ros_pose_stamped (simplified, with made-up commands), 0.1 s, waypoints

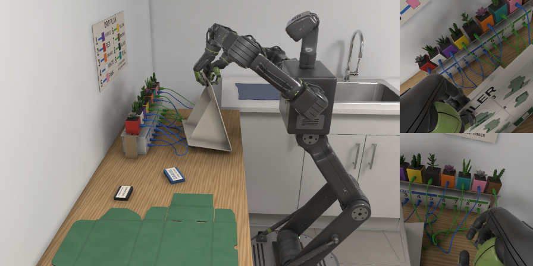R 433 -301 196, 12 42 -90, 96 -27 1, 10, tips 17 30 106, 18 65 108, 6 44 74, -10 40 66, -21 39 59. L 429 -55 286, -28 -6 -96, -96 -1 28, 0, tips 15 -40 124, 21 -53 125, 4 -51 125, -12 -48 121, -27 -49 109. Base. Camera 363 1536 764, 6 -91 -41, -100 -6 -1
right_pose: {position: {x: 0.4328, y: -0.3006, z: 0.1960}, orientation: {x: -0.777, y: -0.588, z: -0.179, w: 0.132}}
right_gripper: {position: 0.0095}
right_thumb: {thumb_x: 0.0175, thumb_y: 0.0296, thumb_z: 0.1064}
right_index: {index_x: 0.0175, index_y: 0.0647, index_z: 0.1078}
right_middle: {middle_x: 0.0063, middle_y: 0.0435, middle_z: 0.0741}
right_ring: {ring_x: -0.0097, ring_y: 0.0405, ring_z: 0.0656}
right_little: {little_x: -0.0215, little_y: 0.0392, little_z: 0.0595}
left_pose: {position: {x: 0.4287, y: -0.0552, z: 0.2857}, orientation: {x: 0.708, y: -0.692, z: -0.079, w: 0.122}}
left_gripper: {position: 0.0000}
left_thumb: {thumb_x: 0.0155, thumb_y: -0.0399, thumb_z: 0.1240}
left_index: {index_x: 0.0212, index_y: -0.0533, index_z: 0.1251}
left_middle: {middle_x: 0.0037, middle_y: -0.0507, middle_z: 0.1250}
left_ring: {ring_x: -0.0124, ring_y: -0.0482, ring_z: 0.1210}
left_little: {little_x: -0.0273, little_y: -0.0489, little_z: 0.1090}
base: {forward: 0.0000, left: 0.0000, turn_left: 0.000}

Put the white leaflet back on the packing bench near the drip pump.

right_pose: {position: {x: 0.4326, y: -0.3003, z: 0.1960}, orientation: {x: -0.779, y: -0.588, z: -0.176, w: 0.131}}
right_gripper: {position: 0.0105}
right_thumb: {thumb_x: 0.0169, thumb_y: 0.0296, thumb_z: 0.1061}
right_index: {index_x: 0.0175, index_y: 0.0643, index_z: 0.1076}
right_middle: {middle_x: 0.0063, middle_y: 0.0437, middle_z: 0.0743}
right_ring: {ring_x: -0.0097, ring_y: 0.0404, ring_z: 0.0648}
right_little: {little_x: -0.0212, little_y: 0.0391, little_z: 0.0589}
left_pose: {position: {x: 0.4400, y: -0.0544, z: 0.2834}, orientation: {x: 0.708, y: -0.691, z: -0.078, w: 0.122}}
left_thumb: {thumb_x: 0.0148, thumb_y: -0.0648, thumb_z: 0.1127}
left_index: {index_x: 0.0199, index_y: -0.0395, index_z: 0.1189}
left_middle: {middle_x: 0.0050, middle_y: -0.0437, middle_z: 0.1219}
left_ring: {ring_x: -0.0115, ring_y: -0.0454, ring_z: 0.1197}
left_little: {little_x: -0.0276, little_y: -0.0485, little_z: 0.1085}
base: {forward: 0.0001, left: -0.0005, turn_left: -0.001}
